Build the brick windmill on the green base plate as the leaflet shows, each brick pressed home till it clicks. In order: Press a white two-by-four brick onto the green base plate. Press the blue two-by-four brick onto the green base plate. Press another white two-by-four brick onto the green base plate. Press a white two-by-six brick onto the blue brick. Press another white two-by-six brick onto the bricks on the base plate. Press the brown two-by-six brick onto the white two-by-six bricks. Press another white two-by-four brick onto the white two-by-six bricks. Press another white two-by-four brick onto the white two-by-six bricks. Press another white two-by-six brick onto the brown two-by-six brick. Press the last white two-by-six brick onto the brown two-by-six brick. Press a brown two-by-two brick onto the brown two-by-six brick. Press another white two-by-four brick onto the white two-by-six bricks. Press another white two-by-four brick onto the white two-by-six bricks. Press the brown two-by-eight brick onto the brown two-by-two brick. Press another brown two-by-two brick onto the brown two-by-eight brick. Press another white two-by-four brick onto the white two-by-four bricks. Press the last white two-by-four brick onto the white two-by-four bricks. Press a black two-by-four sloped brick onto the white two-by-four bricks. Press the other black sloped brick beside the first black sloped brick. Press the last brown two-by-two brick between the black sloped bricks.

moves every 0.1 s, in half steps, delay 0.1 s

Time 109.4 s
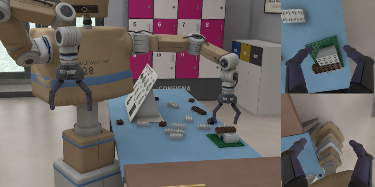C514 R443584530500600500400500508110t500437646i500563646e390499521 L609640661499600500600501491077t500547646i500453646e569546688

hold
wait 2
L497496500
L499496498
hold
hold
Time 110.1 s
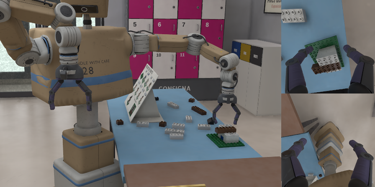C514 R443584530500600500400500508110t500437646i500563646e390499521 L610640661500600500600500492077t500547646i500453646e570546688

hold
L496496501499502498500 B496499500
B484498500
B469497499
B457495499
B450494499
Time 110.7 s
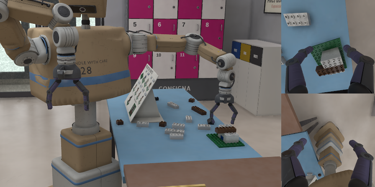C514 R437584536500600500400500508110t500437646i500563646e381499529 L603640667500600500600500490077t500548646i500453646e560545698

B449494499
B456495499
B469496499
B484498499
hold
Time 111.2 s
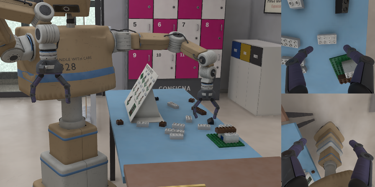C514 R420584552500600500400500508110t500437646i500563646e368499542 L587639682500600499600500490077t500547646i500453646e548546709

hold
hold
hold
hold
hold
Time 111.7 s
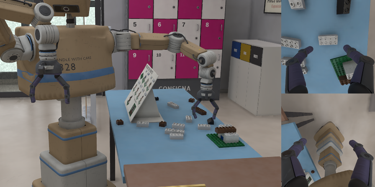C514 R420584552500600500400500508110t500437646i500563646e367499543 L587640683500600499600500490077t500547646i500453646e547546710

hold
L498522501
L501546504502498499500
L500550503
L498540501500500500500
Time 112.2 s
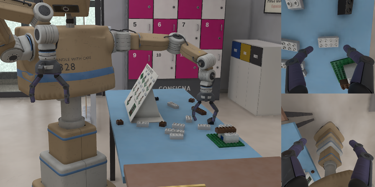C514 R420584552500600500400500508110t500437646i500563646e367499543 L587646683500600500600500491077t500548646i500453646e548549707

L497524500
L497512500
hold
hold
hold
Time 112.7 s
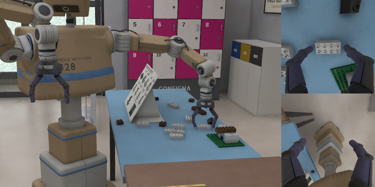C514 R420584552500600500400500508110t500437646i500563646e367499543 L587652683500600500600500491077t500548646i500453646e548551706

hold
Lt500495500i500506500
hold
Lt500495500
Lt500495500i500505500
Lt500495500i500505500
Lt500495500i500505500
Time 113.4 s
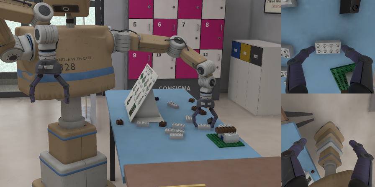C514 R420584552500600500400500508110t500437646i500563646e367499543 L587652683500600500600500491064t500541646i500460646e548551706

Lt500495500i500505500
Lt500488498i500518497
Lt500475494i500537489
Lt500465488i500551478
L497494500
L497480500t500463487i500551477
L496462495
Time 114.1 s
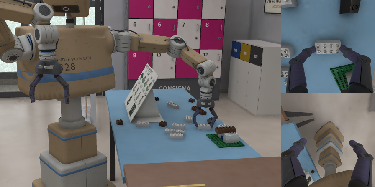C514 R420584552500600500400500508110t500437646i500563646e367499543 L587651683500600500600500491056t500537645i500464646e548551706

L498442477500494500500
L500428456500488500500
L501434433500482500500
L500444416500476500500
L501456413500474500500
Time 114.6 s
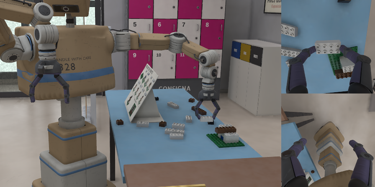C514 R420584552500600500400500508110t500437646i500563646e367499543 L588636672500600500600500501056t500536645i500463646e549546704

L501464420500474500500
L499474441500480500500e504486438
L499482464500488500500e503484456
L498488484
L496496498
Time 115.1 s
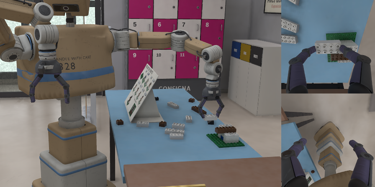C514 R420584552500600500400500508110t500437646i500563646e367499543 L589630655500600500598500519056t500536645i500463646e550542688

hold
hold
hold
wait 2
L495496504
hold
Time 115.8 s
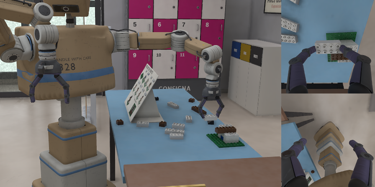C514 R420584552500600500400500508110t500437646i500563646e367499543 L589630655500600500598500519056t500536645i500463646e550542689

hold
hold
B502500500
B509501500
B518502500
